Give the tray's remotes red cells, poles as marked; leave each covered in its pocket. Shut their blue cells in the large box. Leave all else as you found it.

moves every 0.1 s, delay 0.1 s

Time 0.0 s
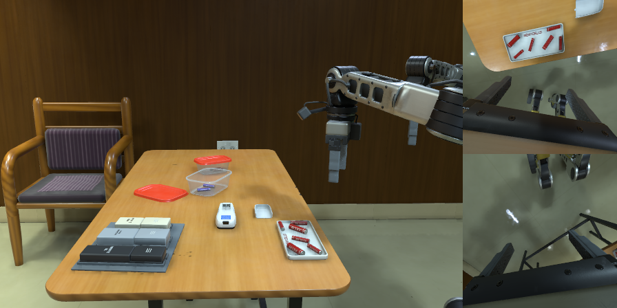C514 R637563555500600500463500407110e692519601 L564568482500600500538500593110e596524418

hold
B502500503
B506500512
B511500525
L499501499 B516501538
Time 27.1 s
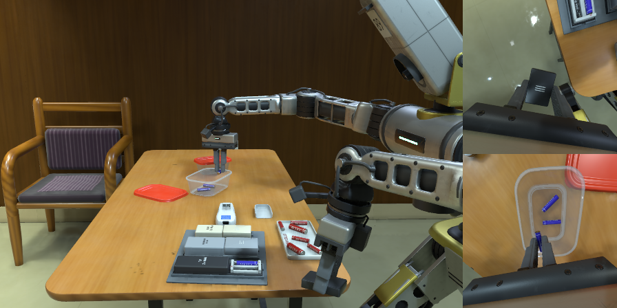C514 R491597584500600500404500528010e564539586 L542596409479598501551509586045e590536346

R500520499
R500512500
R500506500
hold
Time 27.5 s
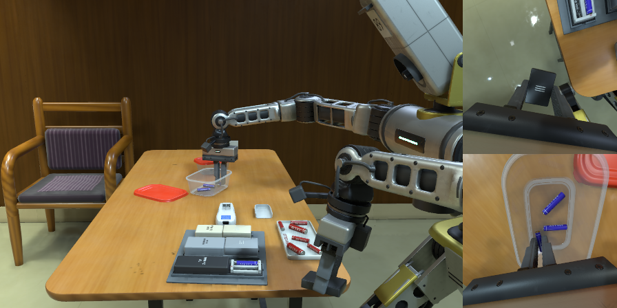C514 R491607584500600500404500528010e563542586 L542596409479598501551509586045e590536346

hold
hold
R500500500500499499505
hold
R500500500500500500500
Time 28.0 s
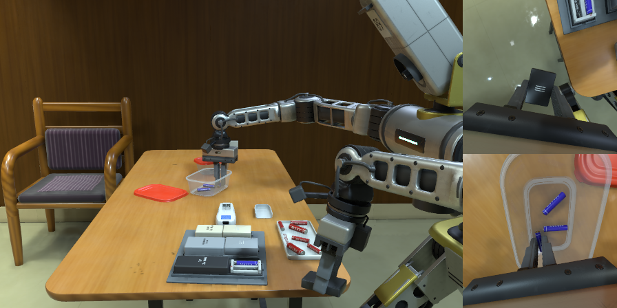C514 R491607584500600500404500528014e563542586 L542596409479598501551509586045e590536346

hold
hold
hold
R500486500500500500503
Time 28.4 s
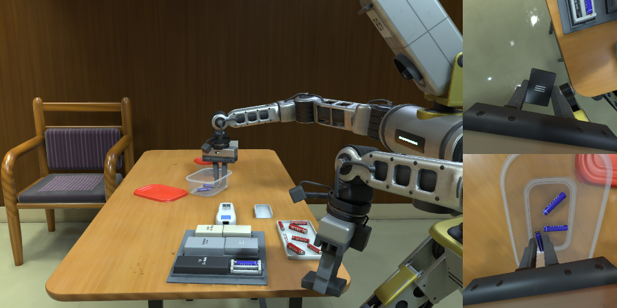C514 R491607584500600500404500528015e563542586 L542596409479598501551509586045e590536346

R500471499
R503465493500498500500
R506467487500495500500
R510477478500492500500
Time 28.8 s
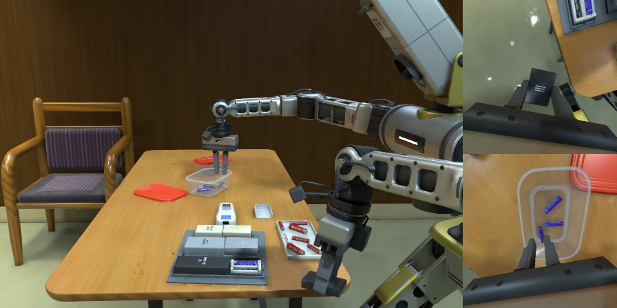C514 R492595582500600500403500525018e564540586 L542596409479598501551509586045e590536346

R514489469500489500500
R520497458500484499500e509496505
R525499447500480499500
R527499442500479500500
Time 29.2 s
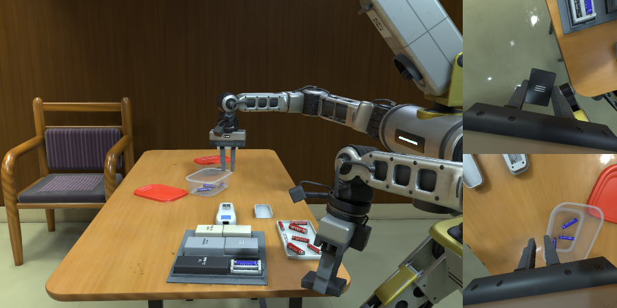C514 R500590567500600500400500505018e568537588 L542596409479598501551509586045e590536346

R527500441500479500500
R528501440499478499500
R528501439499478499500
R527500440499478499500e482491487
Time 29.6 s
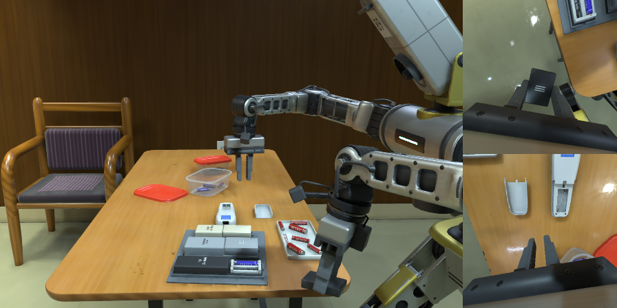C514 R512590541500600501404500472018e567537588 L542596409479598501551509586045e590536346

R527500440499478499500
R528501440500479500500
R528503440500478500500
R527505440499478499500
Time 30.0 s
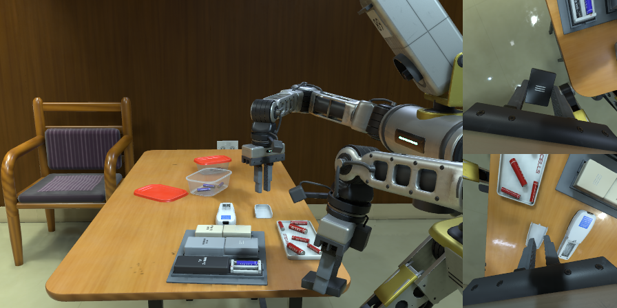C514 R524591515499600501418500443018e558534581 L542596409479598501551510586045e590536346

R527506440499479499500
R526507442499479500500e468494454
R525507446499480500500e472495452
R520506457499485499500e480497460
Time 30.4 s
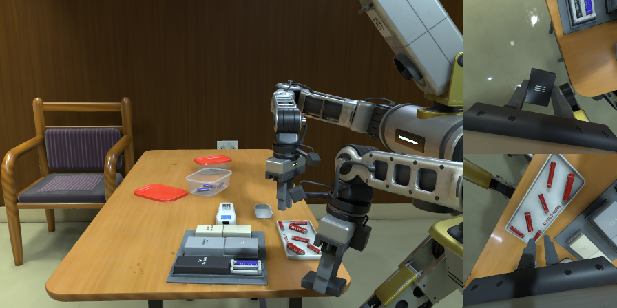C514 R536593489500600501441500419018e543531563 L542596409479598501551510586045e590536346

R513505471499490499500e488500472
R506502486499495500500e495500486
Re499500496
R500500499
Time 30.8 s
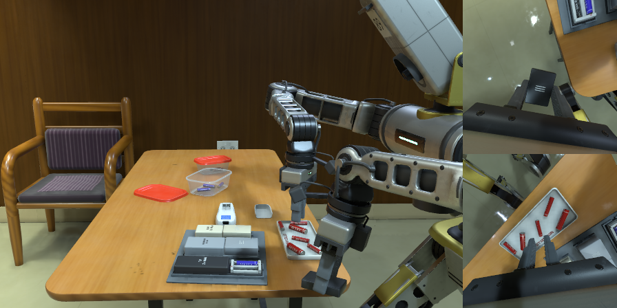C514 R541595478500600500452500412018e537530550 L542596409479598501551509586045e590536346

R500500500500500500500
R500500500
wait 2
R503513499
R506526498
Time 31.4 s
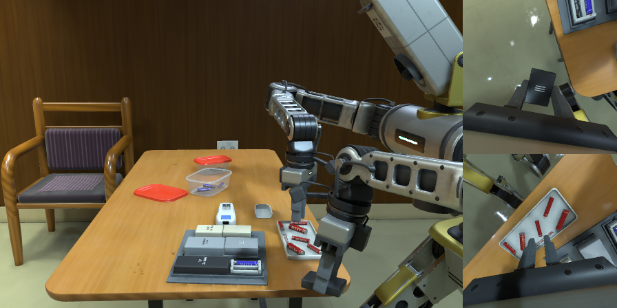C514 R541595478500600500452500412018e537530550 L542596409479598501551509586045e590536346

R505526498
R502520499
R501514500
R500509500
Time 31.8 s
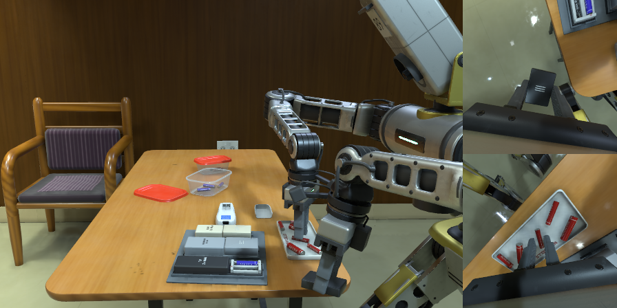C514 R543606478500600500452500412018e536536548 L542596409479598501551509586045e590536346

R500504500
hold
R500500500
hold
R500500500500500500493
hold
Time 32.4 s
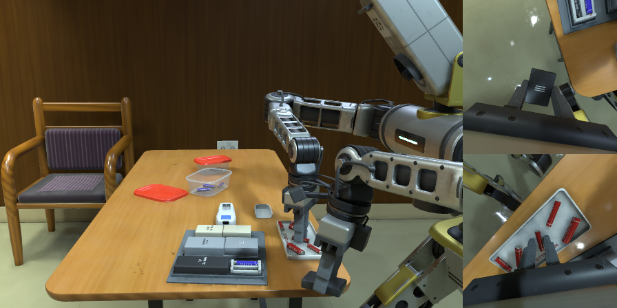C514 R543607478500600500452500412018e535537548 L542596409479598501551509586045e590536346

hold
R500500500500500500497
hold
R500500500500500500497
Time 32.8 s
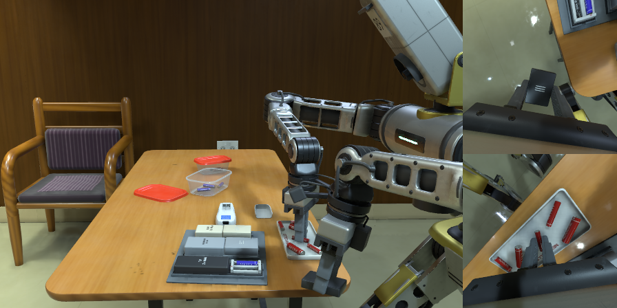C514 R543607478500600500452500412010e535537548 L542596409479598501551509586045e590536346

R500500500500500500497
R500500500500500500497
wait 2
R500490500
R499480499500499500500
R494481493500497500500
R486486486500494500500
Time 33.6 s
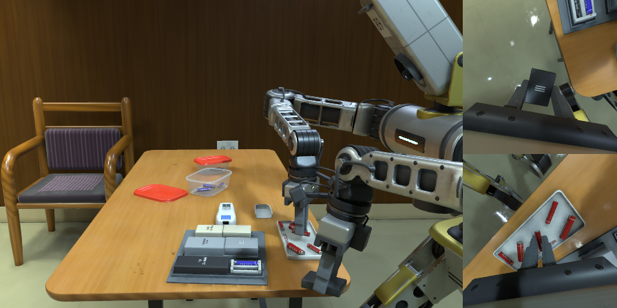C514 R543602477500600500453500412010e536535548 L542596409479598501551509586045e590536346

R478487478500490500500
R471486472500487500500
R468489468500486500500
R468492467500485500500
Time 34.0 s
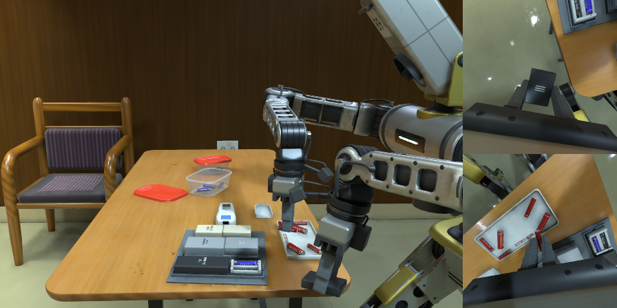C514 R532596467500600500468500405010e534533540 L542596409479598501551510586045e590536346

R468495467500485500500
R468498469500485500500
R474501474499488501500
R482502482499492501500
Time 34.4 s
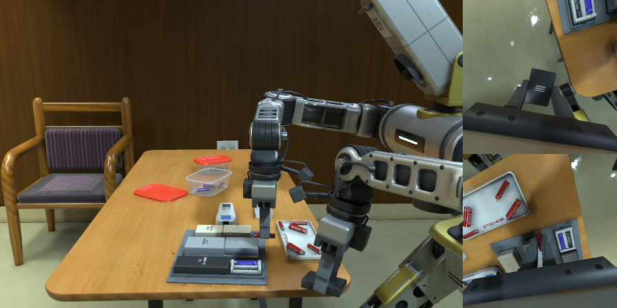C514 R518594453501600501490501401010e532534525 L542596409479598501551510586045e590536346

R490501491500496501500
hold
hold
R500500500
hold
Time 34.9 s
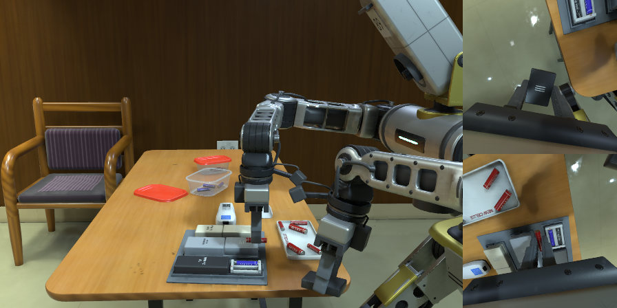C514 R515595449500600500495500400010e532535519 L542596409479598501551509586045e590536346

hold
hold
R496502495500499503500
R492504490500499508500
R487506482500500513500
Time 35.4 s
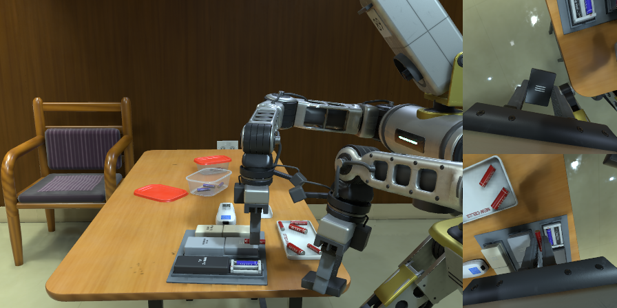C514 R514595448496600500496500400010e532535518 L542596409479598501551509586045e590536346

R484508477501500517500
R486510480501500515500
R490511486500500510500
R495512493500500505500
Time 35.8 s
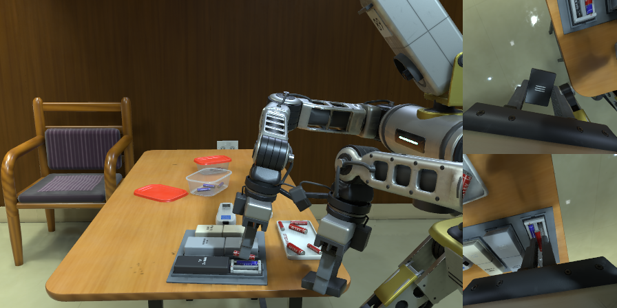C514 R507600439474597501496500400010e534535508 L542596409479598501551509586045e590536346

R499511498
R501507500
R502504501
R504501500
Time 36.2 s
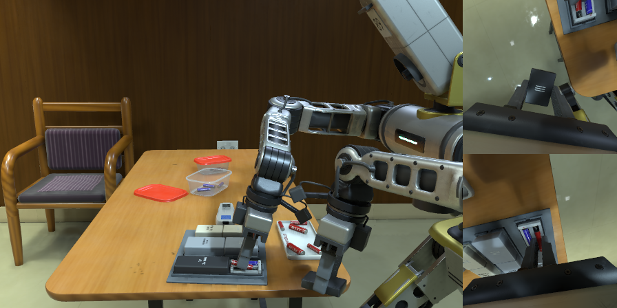C514 R507603438473596502496500400010e534537507 L542596409479598501551509586045e590536346

R506500500
R505500500499500497500
R503502500499500494500
R502503500500500490500
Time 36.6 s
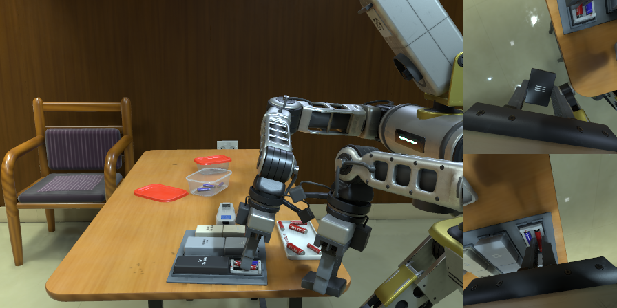C514 R509603438475597501496500400010e534537508 L542596409479598501551509586045e590536346

R502503499500499486500
R502504500499499485500
R502504500499500487500
R501504500500500491500
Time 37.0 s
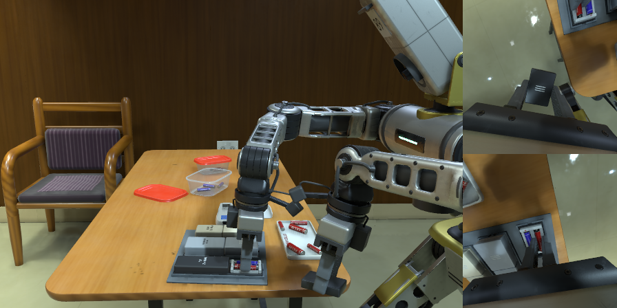C514 R509604438494600500496500400010e534541507 L542596409479598501551509586045e590536346

R501504500500500495500
hold
R501503500
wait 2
R501502499500500500503
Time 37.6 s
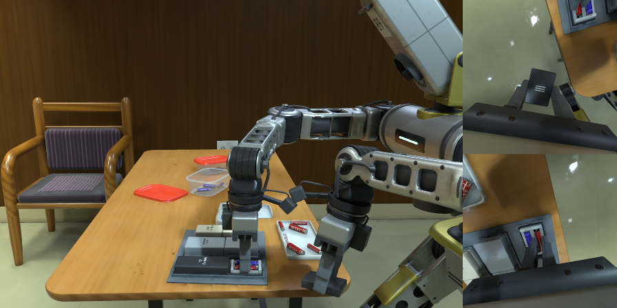C514 R509605438500600500496500400010e534542506 L542596409479598501551509586045e590536346

hold
R501502499
hold
hold
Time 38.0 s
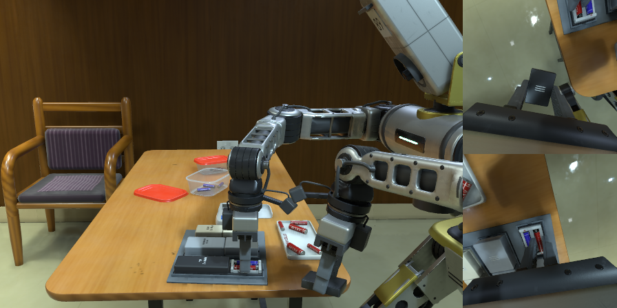C514 R509605438499600500496500400013e534542505 L542596409479598501551509586045e590536346

hold
hold
hold
hold
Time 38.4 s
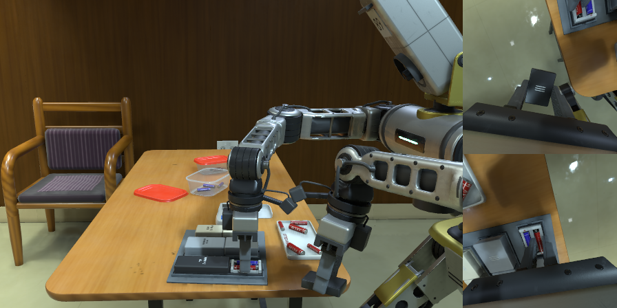C514 R509605438499600500496500400013e534542505 L542596409479598501551509586045e590536346

R501498499
R501494499
R501491499
R500492501
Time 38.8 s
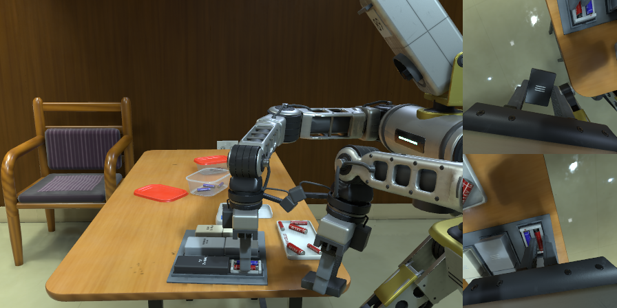C514 R509603438500600500496500400013e534542505 L542596409479598501551509586045e590536346

R500496506
R500500509
R500503507
R500506503
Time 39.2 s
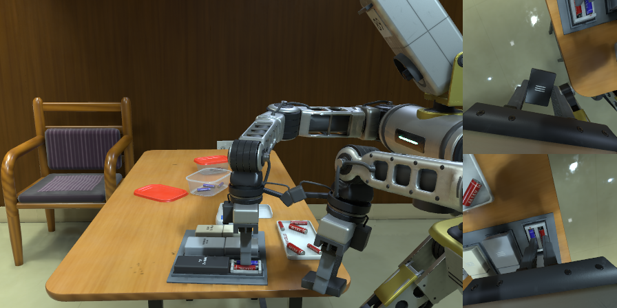C514 R509602440500600500496500400013e533541508 L542596409479598501551509586045e590536346

R500507500
R500505500
R500504500
hold
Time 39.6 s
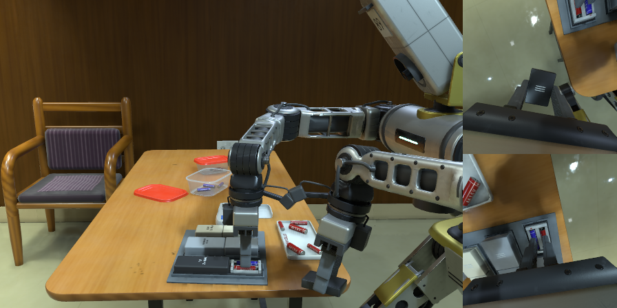C514 R509603440499600500496500400013e533541508 L542596409479598501551510586045e590536346

hold
hold
hold
hold
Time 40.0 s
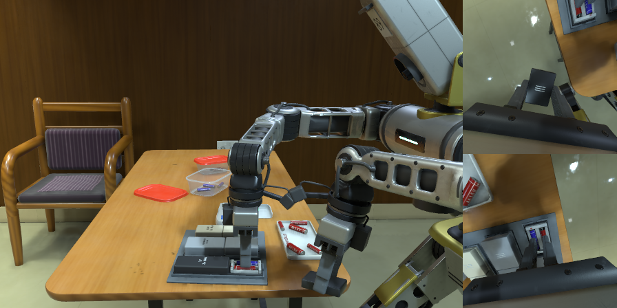C514 R509603440500600500496500400013e533542508 L542596409479598501551509586045e590536346

hold
R500500500
R500496501
R502495505
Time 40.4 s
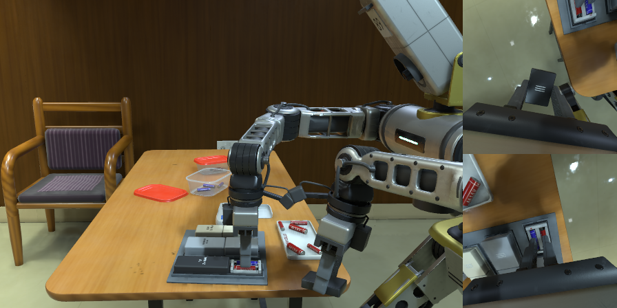C514 R509603440500600500496500400013e533541508 L542596409479598501551509586045e590536346

R503497509
R502502507
R501505503
R500507501
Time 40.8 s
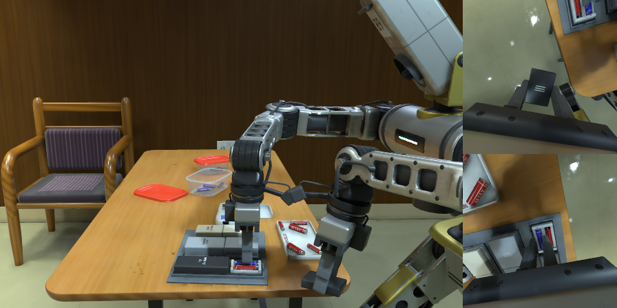C514 R510603443500600500496500400013e533541512 L542596409479598501551509586045e590536346

R500507500
R500506499
R500505500
R500505500
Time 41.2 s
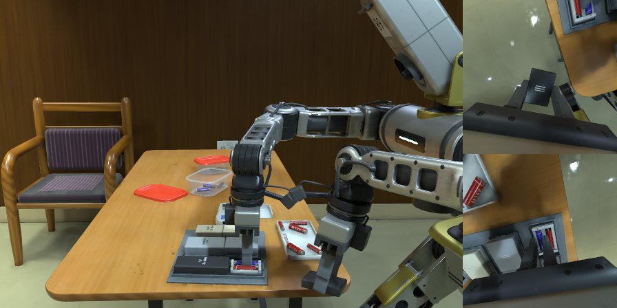C514 R510604443499600500496499400012e533542512 L542596409479598501551510586045e590536346

hold
hold
hold
R500504500501500499496
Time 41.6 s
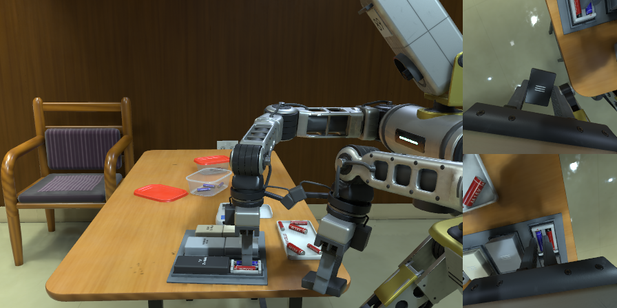C514 R510605443500600499496499400012e533542512 L542596409479598501551509586045e590536346

hold
R500504500500500500497
hold
R500504500500500500497
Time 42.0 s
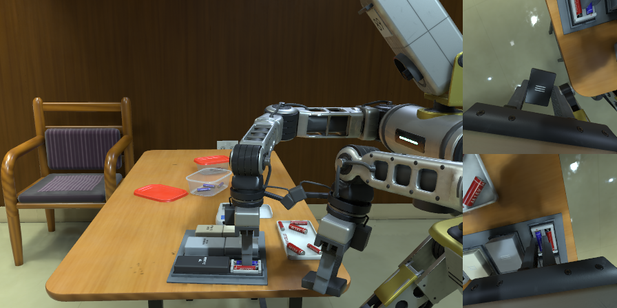C514 R510605443500600500496500400010e533542512 L542596409479598501551509586045e590536346

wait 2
R499503500500500497500
R498501499500500494500
R497500499500500490500
R498499500500500486500
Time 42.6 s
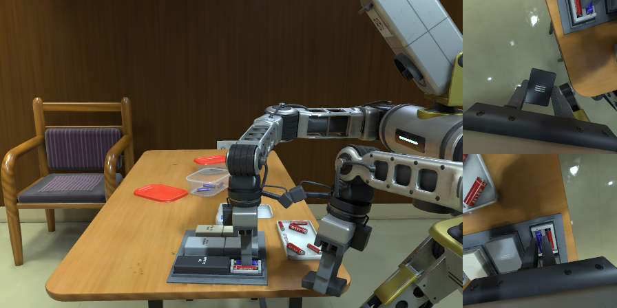C514 R510604443504600499496500400010e533543511 L542596409479598501551509586045e590536346

R498499500499500485500
R498499500499500485500
R500498500499500487500
R501498500499500491500
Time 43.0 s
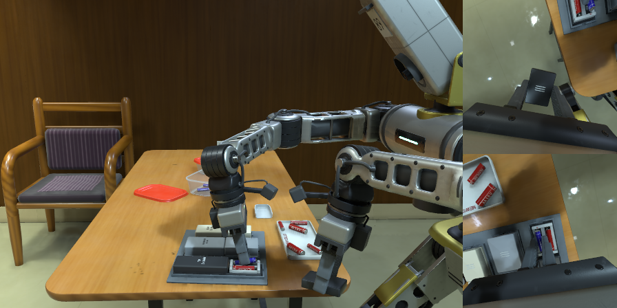C514 R509603443528596499496500400010e535547502 L542596409479598501551510586045e590536346

R503496500
R505492500
R504486500500500502500
R501483504501500503500
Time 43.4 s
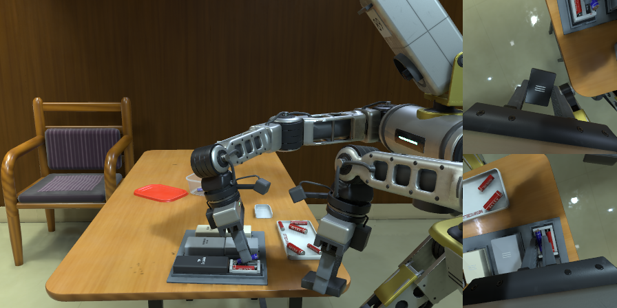C514 R511601443534594498496499400010e535546502 L542596409479598501551509586045e590536346

R498486516501501503500
R495491530501502502500
R492493541501503502500e494491543
R492492546501503503500e496488546
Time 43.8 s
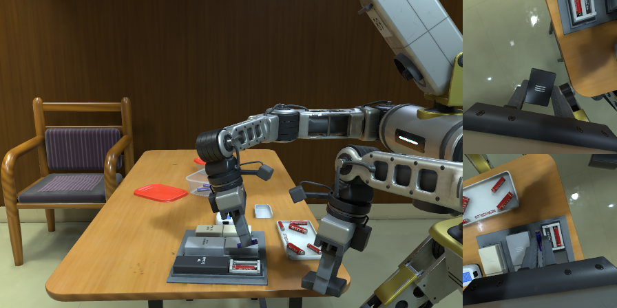C514 R509595452529596499494501400010e532541517 L542596409479598502551509586045e590536346

R492492548501504503500e499491546
R491493549501504503500
R491493549501503502500
R491493549501503502500
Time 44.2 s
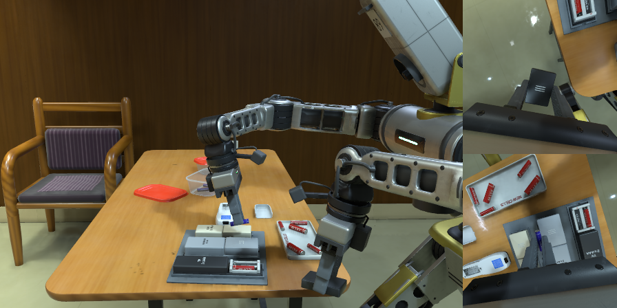C514 R506592471524597498488501401010e532539533 L542596409479598502551509586045e590536346

R491494548502504503500
R491495549502504503500
R491495549501503503500
R491495549501504503500
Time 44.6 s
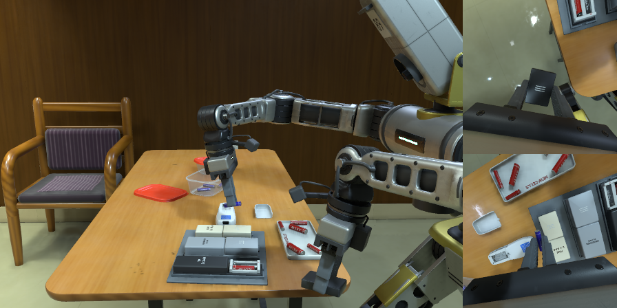C514 R502589493520598499483502402010e536537550 L542596409479598502551509586045e590536346

R492496549501504502500
R492498549501503502500
R491499549501503503500e517496526
R491499549501504503500
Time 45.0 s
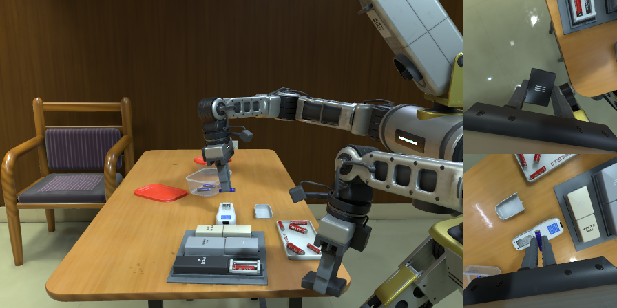C514 R498588515516599499477502403010e543537564 L542596409479598502551509586045e590536346

R491499549501504503500
R491501549501504503500
R491501549501504503500
R491502549501504503500
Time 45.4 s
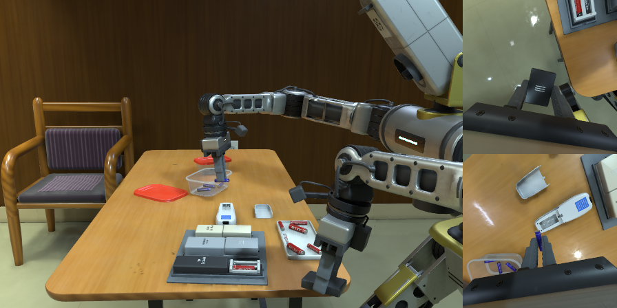C514 R494588536511599499471502404010e550537573 L542596409479598501551509586045e590536346

R491502549501504503500
R491503549501504503500
R491504548501503503500
R491504549501503504500
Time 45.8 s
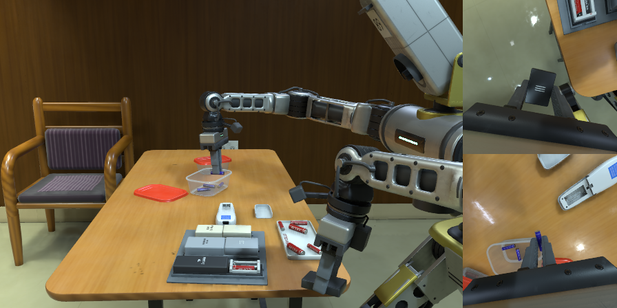C514 R490588558507600499466502406010e555538579 L542596409479598501551509586045e590536346

R491504549501504504500
R492504547501504503500
R493503538500503502500
R495502527500502502500
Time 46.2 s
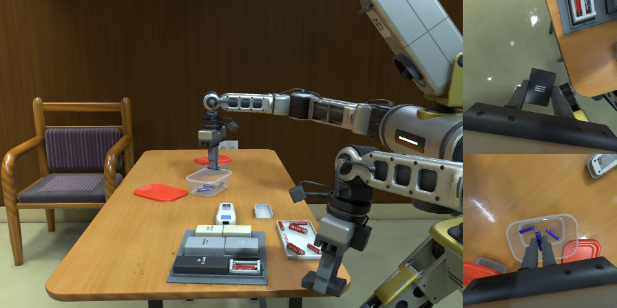C514 R486590580502600500460501408010e557540581 L542596409479598501551509586045e590536346

R497501514
hold
hold
hold
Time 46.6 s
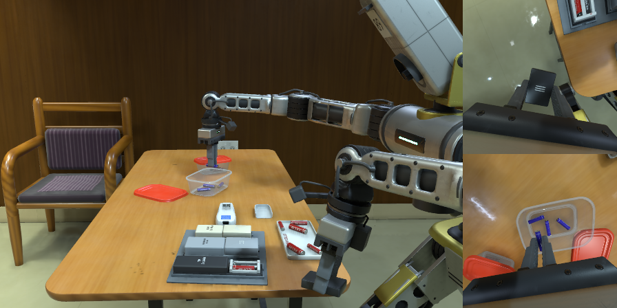C514 R485591587500600499459500409010e556540580 L542596409479598501551509586045e590536346

hold
R499508505501501501500
R498518509
R499528507
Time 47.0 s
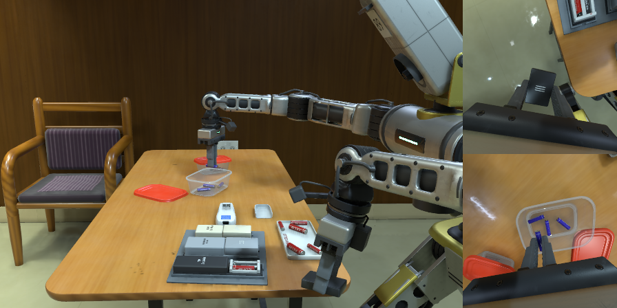C514 R484592588500600500458500409010e556540580 L542596409479598501551509586045e590536346

R500531501e498508499
R500526500
R500517500
R500510500
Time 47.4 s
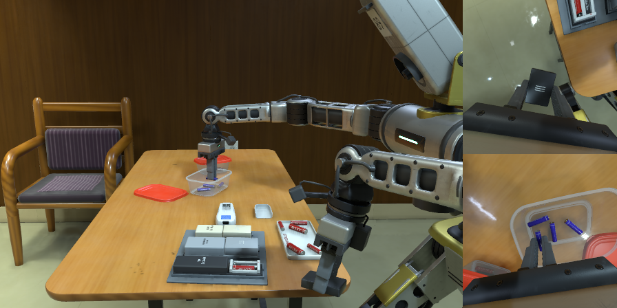C514 R484604590500600500458500409010e556544580 L542596409479598501551509586045e590536346

R500504500
R500501500
hold
hold
R500500500500500500505
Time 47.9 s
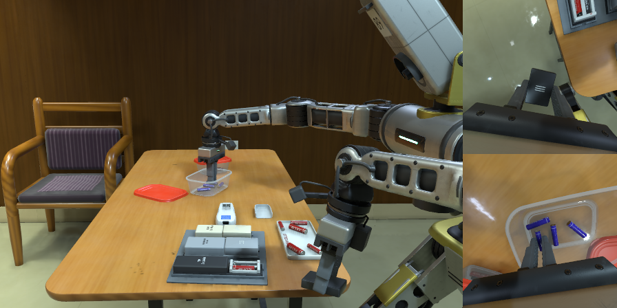C514 R484607590500600500458500409010e556545580 L542596409479598501551509586045e590536346

hold
hold
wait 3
R500488500
R500476499
